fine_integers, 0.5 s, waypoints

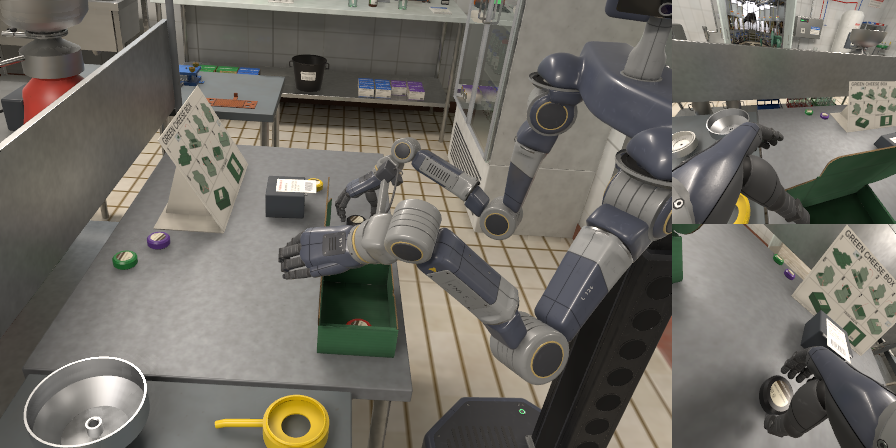R 478 -365 31, 0 0 -100, 100 -5 0, 64, tips 15 7 125, 21 86 125, 4 85 125, -12 86 122, -27 84 109. L 596 195 296, 1 -66 -75, -100 -1 0, 96, tips 15 12 123, 21 -106 124, 4 -106 125, -12 -107 121, -28 -104 102. Base. Camera 628 972 840, -6 -85 -53, -100 3 6
47829,-36544,3138,-22769,-21606,0,6368,1543,680,12469,2082,8582,12548,435,8516,12536,-1223,8596,12176,-2729,8362,10922,59561,19504,29595,18082,-17912,6893,9600,1488,1248,12291,2070,-10585,12414,392,-10616,12506,-1234,-10699,12149,-2811,-10440,10220,0,0,0

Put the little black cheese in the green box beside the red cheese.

47740,-36581,1724,-22788,-21594,10,4844,1545,1363,12468,2078,7622,12549,438,7569,12543,-1220,7610,12178,-2722,7432,10904,59552,19515,29594,18081,-17910,6894,9600,1464,1201,12317,2015,-10556,12405,458,-10649,12489,-1231,-10692,12152,-2815,-10435,10223,-6,12,-1
